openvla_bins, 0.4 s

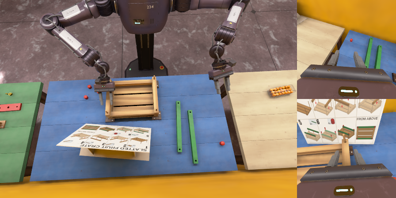R -249 23 912, 4 96 29, -100 4 0, 46. L 402 -48 818, 29 92 26, -94 32 -12, 46. Base. Camera 975, -1 -35 -94

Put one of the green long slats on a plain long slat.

78 117 88 124 135 152 107 128 128 128 128 128 128 107 128 128 128
